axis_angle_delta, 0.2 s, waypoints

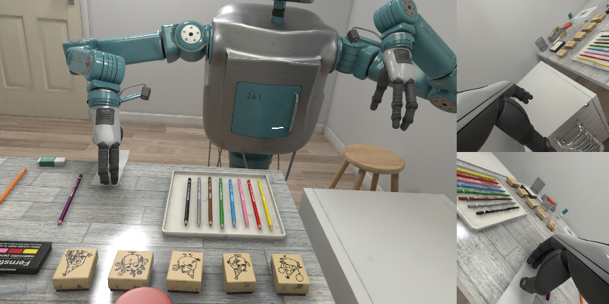R 561 -378 15, 1 0 -100, 99 15 1, 28, tips 14 23 124, 21 67 126, 4 67 126. L 509 200 167, 0 0 -100, -100 0 0, 96, tips 15 12 123, 21 -106 124, 4 -106 125. Camera 1203 -201 380, -90 9 -42, 5 99 9

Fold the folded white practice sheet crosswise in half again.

right position: 1.2 0.6 -0.4; rotation: 0.53 0.84 -0.08 0.5; gripper: 2.8; thumb: 0.1 0.2 0.0; index: 0.0 0.1 0.1; middle: 0.0 0.0 0.0
left position: 0.1 0.0 -0.1; rotation: 0.18 0.98 0.12 0.1
